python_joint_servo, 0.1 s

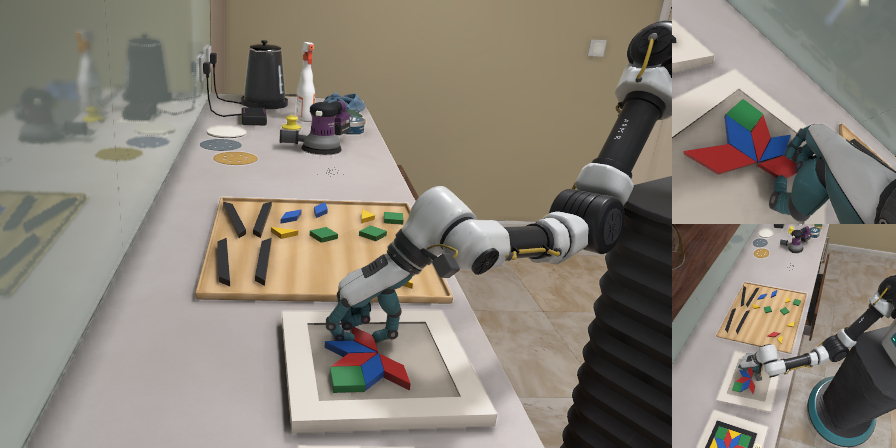R joints 35 -9 66 -26 -70 33, 623 -199 18, -1 1 -100, 89 -46 -2, 15, tips 17 26 107, 17 67 108, 6 45 63, -10 43 56, -22 42 51. Torso joints 447. Base. Camera 1147 436 548, -54 -75 -38, -82 57 6
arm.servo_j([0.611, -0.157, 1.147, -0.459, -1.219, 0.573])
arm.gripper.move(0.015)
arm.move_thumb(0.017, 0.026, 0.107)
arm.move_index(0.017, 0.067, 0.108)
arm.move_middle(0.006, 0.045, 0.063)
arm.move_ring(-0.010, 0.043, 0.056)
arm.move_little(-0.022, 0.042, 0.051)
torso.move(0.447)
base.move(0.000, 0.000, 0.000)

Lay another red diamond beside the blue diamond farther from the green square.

arm.servo_j([0.612, -0.157, 1.143, -0.459, -1.216, 0.574])
arm.gripper.move(0.000)
arm.move_thumb(0.016, 0.029, 0.105)
arm.move_index(0.018, 0.063, 0.107)
arm.move_ring(-0.011, 0.042, 0.056)
